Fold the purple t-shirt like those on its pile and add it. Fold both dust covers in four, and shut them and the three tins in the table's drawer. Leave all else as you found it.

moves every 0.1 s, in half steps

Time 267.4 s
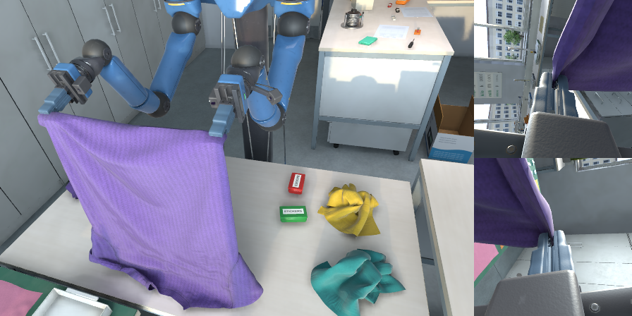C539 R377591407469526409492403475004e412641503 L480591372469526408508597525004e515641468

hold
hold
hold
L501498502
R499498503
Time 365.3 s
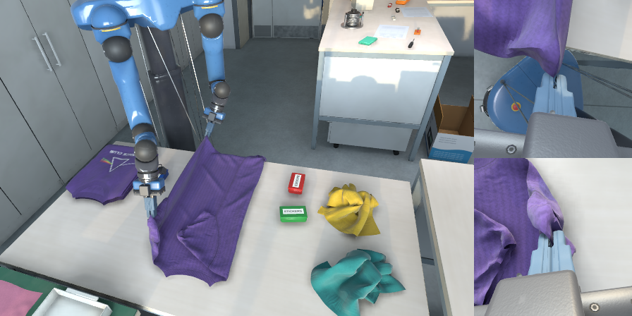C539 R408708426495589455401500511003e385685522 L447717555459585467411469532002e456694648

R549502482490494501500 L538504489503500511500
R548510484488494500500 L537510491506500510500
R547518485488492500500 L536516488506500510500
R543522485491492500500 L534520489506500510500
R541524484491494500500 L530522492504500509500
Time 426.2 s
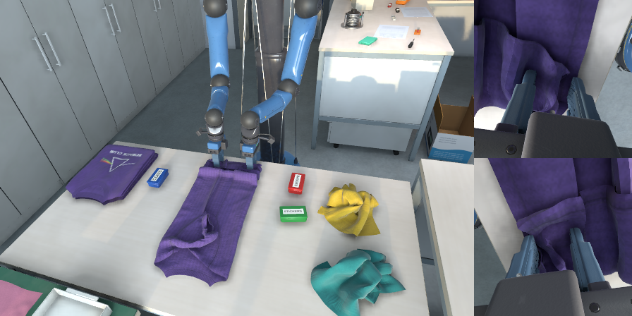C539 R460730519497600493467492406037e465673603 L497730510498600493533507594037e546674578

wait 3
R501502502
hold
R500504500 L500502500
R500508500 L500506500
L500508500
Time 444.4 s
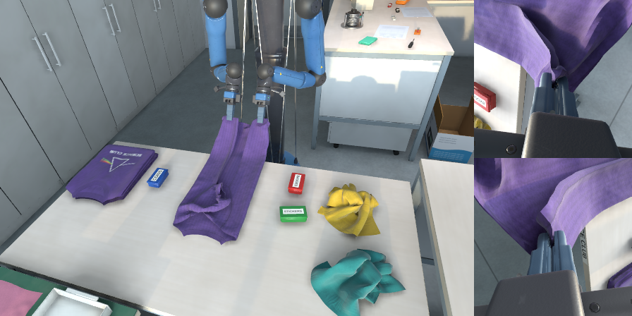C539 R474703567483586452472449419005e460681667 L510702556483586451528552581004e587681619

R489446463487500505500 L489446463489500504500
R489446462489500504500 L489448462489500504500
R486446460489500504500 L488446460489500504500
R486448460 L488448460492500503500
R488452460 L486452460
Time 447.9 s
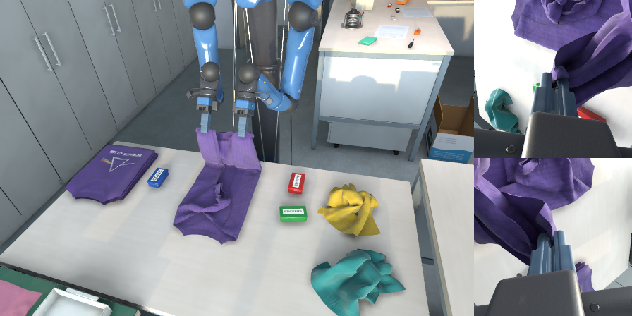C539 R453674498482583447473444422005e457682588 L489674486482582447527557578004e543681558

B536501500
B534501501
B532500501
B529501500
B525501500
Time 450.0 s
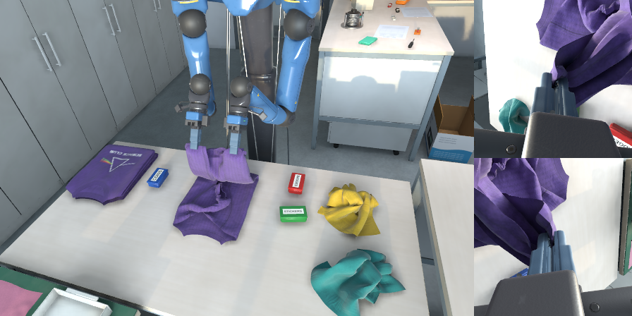C539 R446674474482583447474444421005e449681562 L482674463482582446527557578004e535681533

hold
R499500498 L499500498
R497508492504500499500 L497508492504500499500
R492516484508500497500 L496516482508500497500
R490522476509500497500 L494522475509500497500
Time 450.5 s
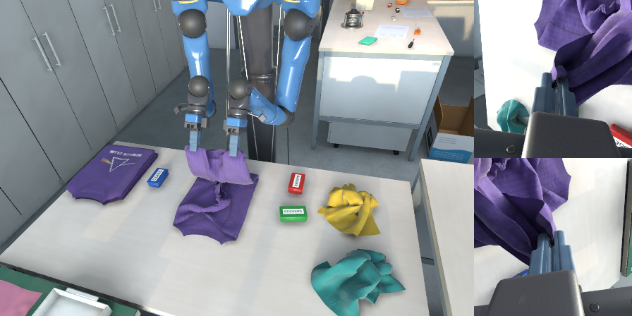C539 R445676472483585449473447420005e449681560 L481676461483584449527554580004e533681531

R488526472509500497500 L492526471511500496500
R488530470511502496500 L492528469511500496500
R488532470513502495500 L492532469513500495500
R487536468513500495500 L491536467513502495500
R486540467515500495500 L490540465515502495500
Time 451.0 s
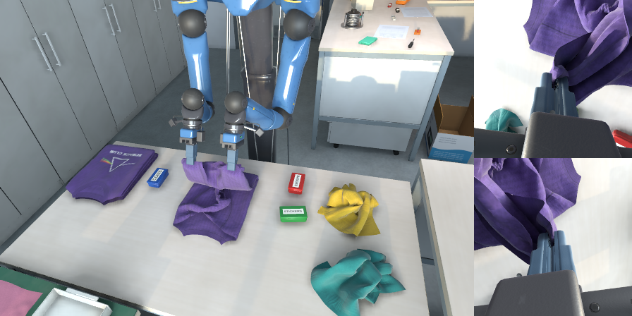C539 R441685464486591460471457414005e448679552 L479685452486590459530543585004e530679524

R485542467515500495500 L490542465516500497500
R485544467515500495500 L490544465516500497500
R487548468517500494500 L490548465517500494500
R487548468517500494500 L490548465517500494500
R488548470515500495500 L492548469515500495500
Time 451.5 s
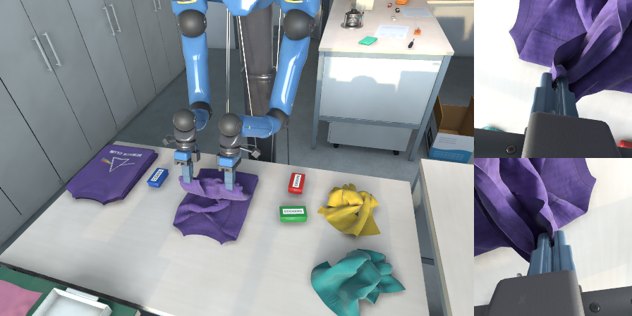C539 R437698455491597475469474409005e445675542 L476698442491596475532527591004e525675515

R488548472515500495500 L494550470515500495500
R489548474515500495500 L495548472515500495500
R490548476515500495500 L494546475515500495500
R491544480513500495500 L494544477513500495500
R492542482511500496500 L493544479513500495500
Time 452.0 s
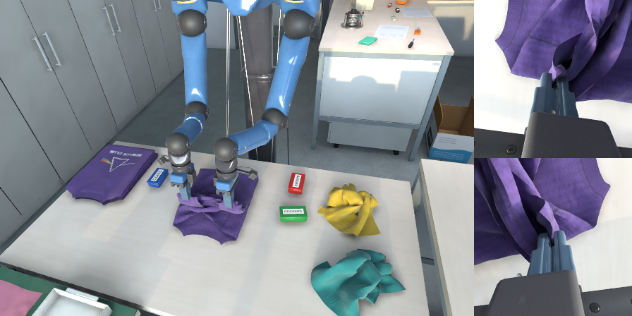C539 R434712448496599490468489406005e443669532 L474712434496599490533511594004e521669505

R492540484511500496500 L494540483511500496500
R493536486511500496500 L497534484509500497500
R496530489509500497500 L497530486508500497500
R497524491506500498500 L497524491508500497500
R497512497 L499512496
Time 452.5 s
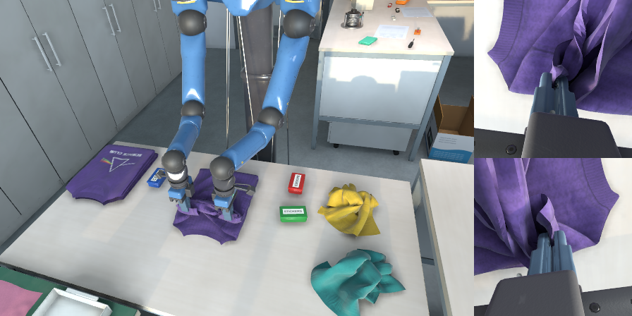C539 R433721444499600500467500405005e441663523 L473721430500600499533501594004e517663497

R500502500
R501498502499500498500
L501500502
L500500500
hold
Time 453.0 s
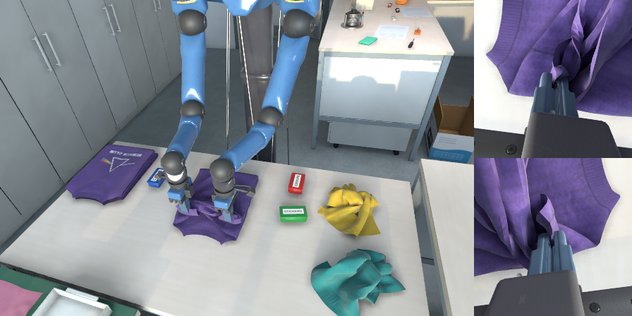C539 R432722444500600500467500405005e441663523 L473722430500600500533500594004e517663497

hold
hold
R500508500 L500510500
R500518500501502502497 L499518498500500500497
R500516500 L498516494
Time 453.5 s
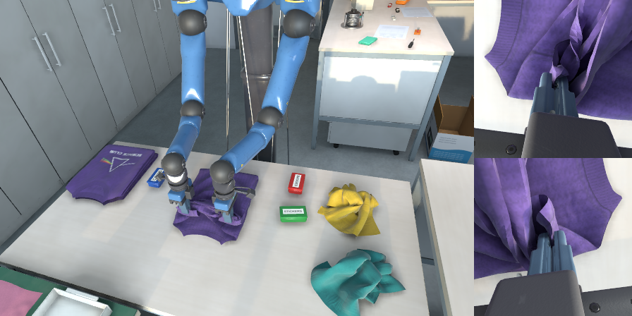C539 R432723444500600500467500406005e441663523 L473723430500600500533500594004e517662497

R500510500500500500506 L498510494500500500507
R497506499 L498506494
R497502497500500500516 L498502494500500500516
R497500492 L497500492
R497500491500500500506 L497500491500500500508
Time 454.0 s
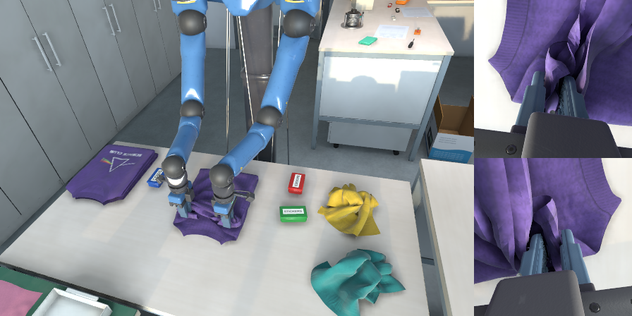C539 R432725443500600500467500406019e441662522 L472726428500600500533500594020e516660495

R496500489 L496498489
R495500485498500501500 L495500487498500501500
R493498479494500502500 L494498481494500502500
R492498477491500503500 L492498475491500503500
R491498473491500503500 L491498473491500503500
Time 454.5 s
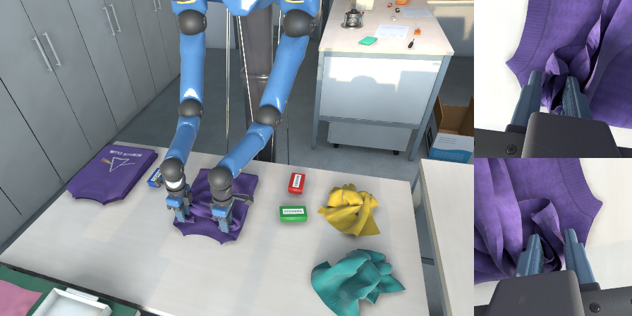C539 R430726438498600496467496406025e440659519 L470726423499600496533504594026e514658492

R490498470491500503500 L490500472491500503500
R488496466489500504500 L488496466489500504500
R489496468489500504500 L490494465489500504500
R488488479489500504500 L494488477489500504500
R489480491491500503500 L499480490491500503500
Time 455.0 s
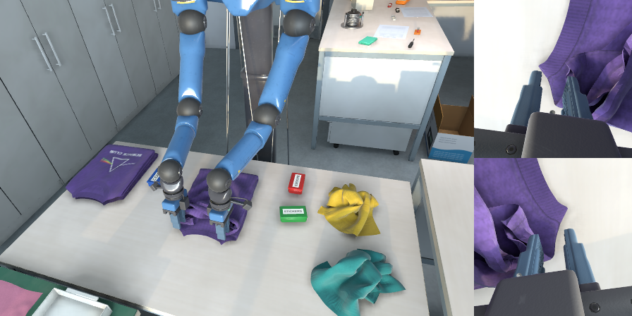C539 R427724429495599486467485407025e439657517 L468724415495599486533515593026e513655490

R491466503492500503500 L508466499492500503500
R491452511492500503500 L513452502492500503500
R494452519494500502500 L519452506494500502500
R495456523496500501497 L521456512496500501497
R498460530 L524460521496500501500
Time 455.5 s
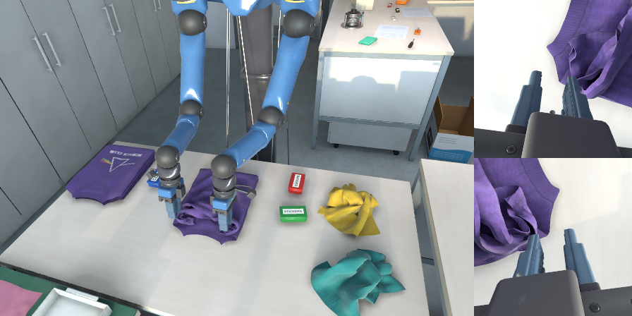C539 R425714432493598480468479408025e439663523 L471714415493598480532521592026e518662495

R500462542498500501496 L528462533496500501496
R502462554496500501500 L533462546
R503462564 L534462556
R506464572 L536466564498500501500
R507470571499500503500 L536470564
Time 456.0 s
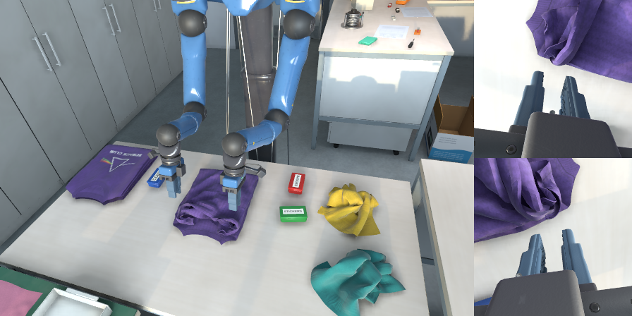C539 R425703446492597478468476408021e441672536 L480703427492597478532524592022e525671507

R505484545 L524482540
R503496514 L508496512500500500497
L500502500502500499497
hold
R499500498
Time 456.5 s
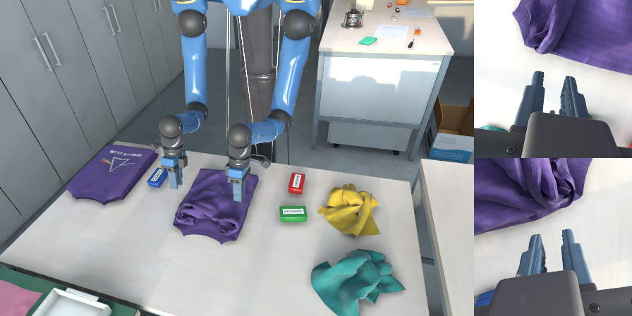C539 R426700454491597477468476408021e441674541 L484700434492597478532524592019e527674510

hold
hold
hold
hold
hold
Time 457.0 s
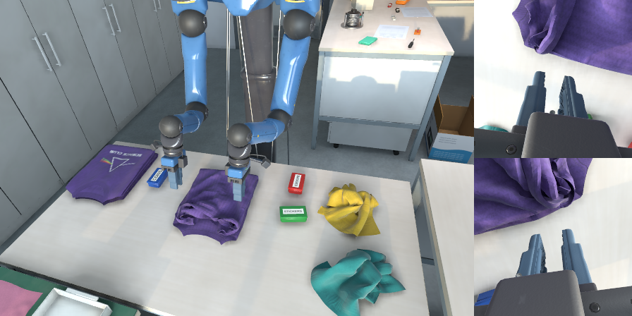C539 R426700454491597477468476408021e441674540 L484700434492597478532524592019e527674510

hold
R501500504500512494500 L503500501503486503504
R503500508502526489504 L503502501506474506507
R501502508502530489500 L501502504509472508500
R502504506502528489507 L501502504509472508510
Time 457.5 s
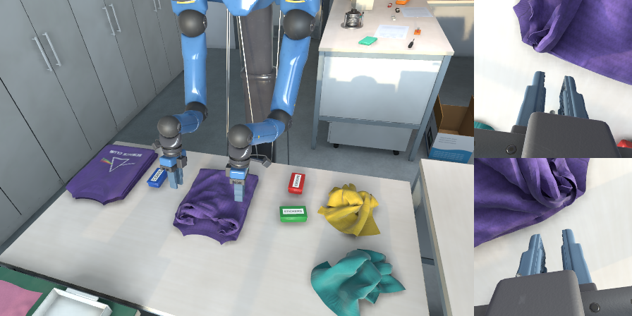C539 R426700455494598479453479414021e441674540 L484701434491598480517521596025e527673509

R502506506502528489500 L501504504509472508500
R502504506502528489510 L502506506508470506503
R503506508502528489500 L500506506510470505500
R504506505502530489503 L500506506509472508503
R503508503502530489500 L500506506509472508500
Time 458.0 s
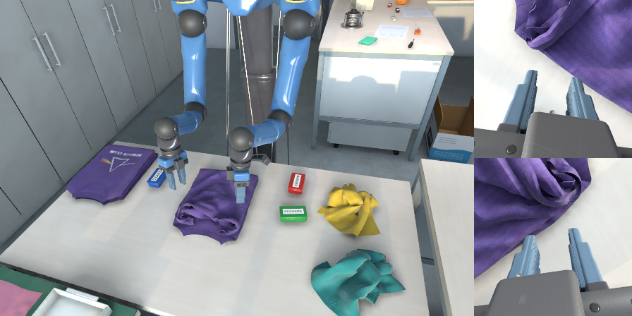C539 R427702457500598483429488431034e440674540 L484702436489598486488512598035e528673509

R505506502502528489503 L500508506509472508503
R505508502502528489500 L498508507509472508500
R505508502502528489503 L498510507509470508503
R505508502502528489500 L498508507508470506500
R504508501501530491504 L498508507506470506503
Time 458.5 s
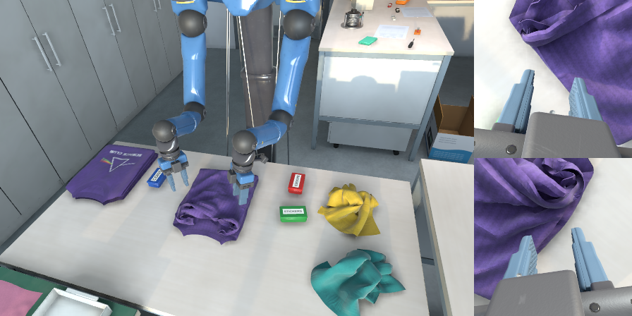C539 R428705457506599484412498453040e439674540 L484705437486599491460502592041e529673509

R506510500498532494500 L496510508503470503500
R511510501497534499503 L494510508501468502504
R517510501498534501500 L489510510498466501500
R521512499498532501503 L485512511498466501503
R523516499500534500500 L484514514498466501500
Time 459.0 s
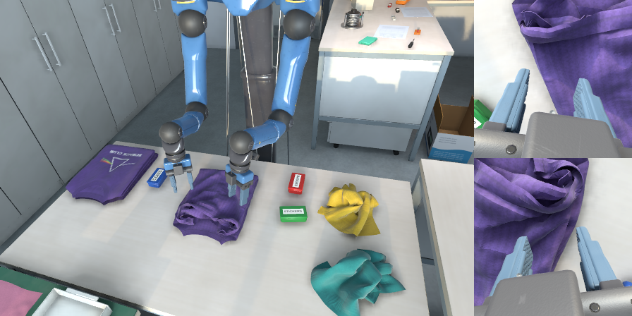C539 R432708457503598481401499483050e441675543 L481708440487598488433501574051e529675512

R525516498497534499504 L481516513498466501503
R523516499497534499500 L480518511499466503500
R523518499498534501503 L480518511499466503504
R519520500498534501500 L482520510498466501500
R515520499497532499500 L486520509498468501500
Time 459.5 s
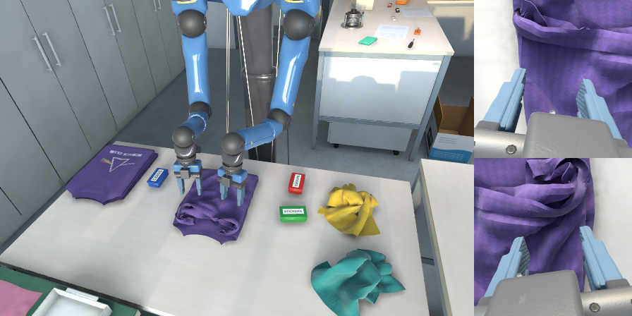C539 R438713456496598480401500517057e445676545 L476713443491598482412501548058e527676516

R509524497499528498500 L491524505500472500500
R505528496500522500500 L494528500500478500500
R501534496500512500500 L495534498499486503500
R498540494500504500503 L498540494499496503503
R497536492 L499536492500500500500
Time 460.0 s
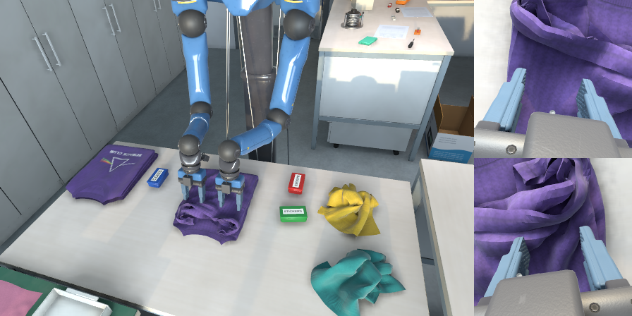C539 R439722455493598480406500533057e446677546 L474722443493598480405500532058e527676517

R496524489498500501500 L496524489
R490514478 L492512477498500501500
R486506467498500501500 L488506466496500501497
R487502462496500501497 L487502462
R488500464496500501500 L488502464498500501500
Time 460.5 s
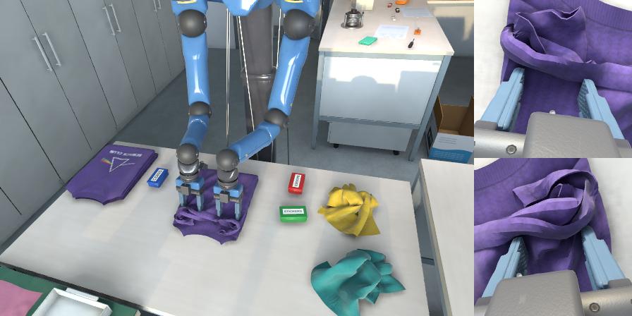C539 R437726448492597479406500533061e445674540 L472726436493598479405500532061e524673512

R488500466496500501500 L488500464496500501496
R488500466496500501509 L489500468496500501490
R488500466494500502500 L489500468496500501503
R488500466 L488500466494500502500
R488500466496500501500 L488500466494500502500
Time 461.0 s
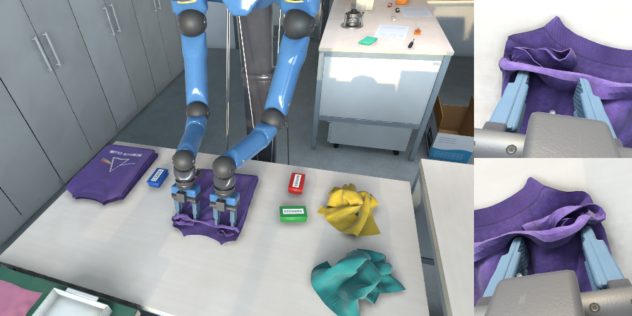C539 R433726439491597475406500533060e444670533 L469726426492597476405500532057e520669506

R488500464494500502500 L487500462494500502500
R486500458492500503500 L486500458494502502500
R486498454492500503500 L483498457492502503500
R486498460492500503500 L485498461492500503500
R486494471492500503500 L489494468492500503500
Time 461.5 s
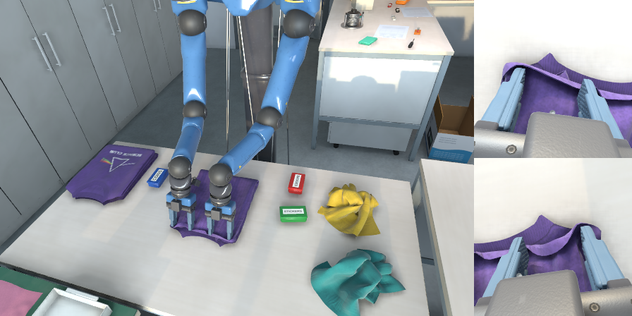C539 R430726427489595470406500533060e442664525 L465726415490595470406501533060e516663498

R485474486 L500472481494500502500
R484450501498500501497 L508450493498500501497
R486440509 L515442499
R493442515502500499492 L518442504502500499492
R497450528504500499500 L525450519504500499500
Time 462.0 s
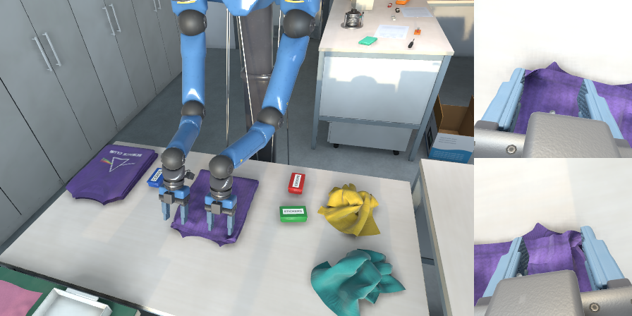C539 R426714427489594468406500533060e441665525 L467714413490594468406501533060e517663498

R498458545504500499486 L532458531504500499486
R499464564506500498500 L538464550506500498500
R500466580506500498494 L543466565506500498494
R501470597506500498500 L551470580506500498500
R502478599506500498500 L552476584506500498500
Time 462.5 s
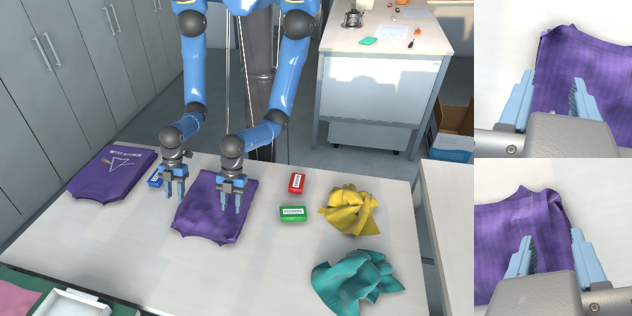C539 R426704446490596472406500533040e441673538 L478704428491596473406500533040e525672508

R500488563 L533488552
L510498518
R500502500
hold
hold
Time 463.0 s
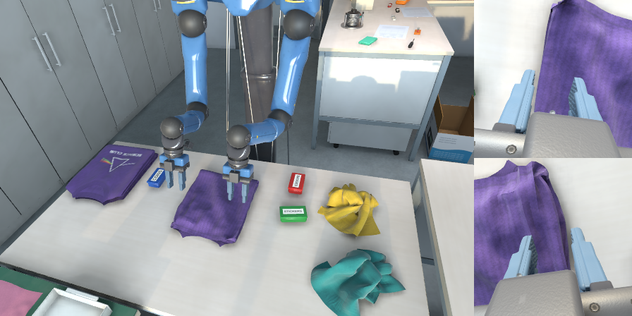C539 R426702454491596473406500533040e442675544 L482703434491596474406500533040e528675513

hold
hold
R501498502
L498500501
hold
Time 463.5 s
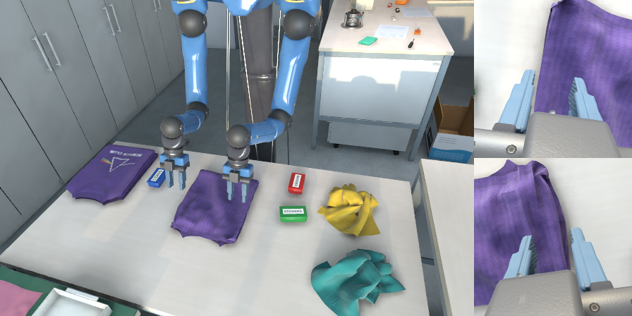C539 R426702454491596473406500533040e442675543 L482702435491596474406500533040e528675513

L500500500
hold
R501498497502496499500 L501500510500496500500
R506500492504490501500 L502502525502490499500
R507504485504484501503 L502504537504484501503
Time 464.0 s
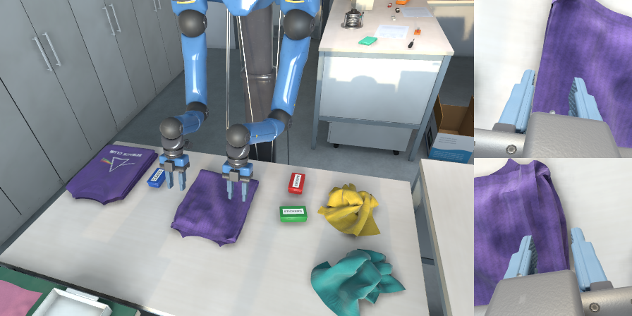C539 R426702454492596474405500531040e441675542 L482703436492596474405500531040e528675514

R509506482506480500500 L503506546506480500500
R510508480506478500504 L504510549506478500500
R512510479508476499500 L504512554506476500500
R511514482509474501503 L504516556508474499500
R510514480509472501500 L505520553508472499500
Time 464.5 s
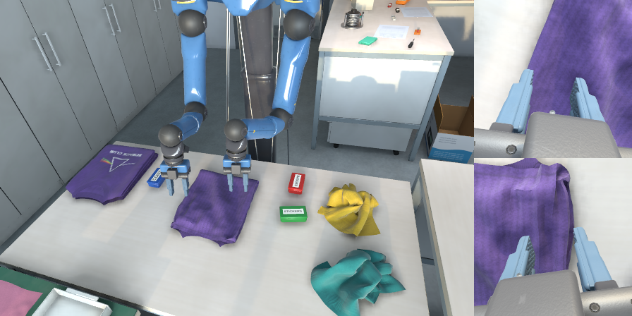C539 R429705448496598481400498508045e441671535 L483706451497598479400499508043e530678522

R511518482510470499500 L504522549509470501504
R509522484510470499500 L504524549511470501500
R508524487511470501504 L504524543508470499500
R507524489511468501500 L506526536508470499500
R504524492509470501500 L506528530509470501503
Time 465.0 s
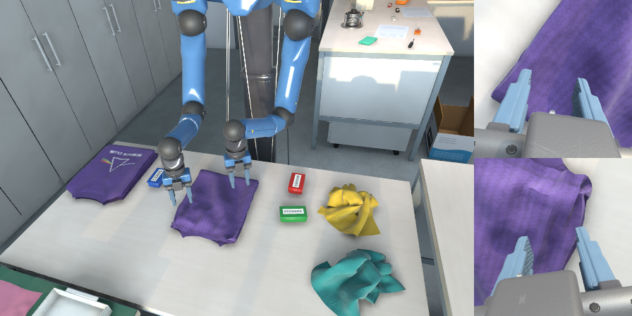C539 R431712444501600491402499478049e440666527 L485713463502599487402499478047e533680528

R502526495508472499500 L506528523509472501500
R504528499508478499500 L504528518509478501500
R502528499505486502500 L503530514510486503500
R500530500503490503500 L503530509508490504500
R500530500505492502500 L503530508507492502500
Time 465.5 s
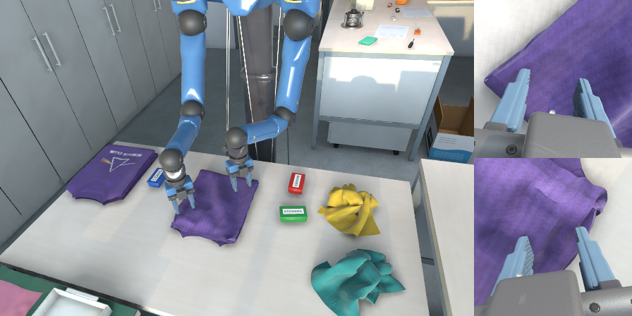C539 R432720443501600498408500460049e440663524 L486721468502600496408500460050e535681530

R500528500504494501500 L502528506507494502500
R500524500503494501500 L501524504505494502500
R499516503 L501516502503496503500
R501506502 L501506502
hold
